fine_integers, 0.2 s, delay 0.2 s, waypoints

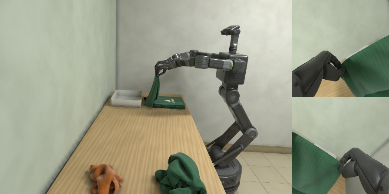R 626 -204 303, 41 11 -90, 91 1 42, 1, tips 14 45 122, 16 61 126, 4 60 126, -13 53 122, -27 55 109. L 623 27 302, 41 -10 -91, -91 -1 -41, 0, tips 20 -45 121, 16 -61 125, 4 -58 125, -12 -53 122, -28 -55 109. Base. Camera 682 1953 678, 2 -96 -29, -100 -4 5
62579,-20416,30319,19907,20572,5485,93,1435,4468,12167,1604,6130,12552,425,5993,12577,-1266,5296,12171,-2717,5495,10950,62314,2688,30188,-20138,20351,-5371,0,2002,-4493,12110,1571,-6137,12543,417,-5786,12491,-1216,-5313,12204,-2799,-5466,10945,0,0,0

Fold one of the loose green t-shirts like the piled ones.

62134,-20455,29909,19937,20581,5456,0,1995,7334,10553,1984,3873,11624,481,4826,11991,-1267,5288,12171,-2799,5589,10952,61951,2687,29820,-20185,20414,-5267,0,2057,-7109,10525,1964,-3790,11575,494,-4856,12002,-1215,-5295,12197,-2788,-5557,10947,8,19,4
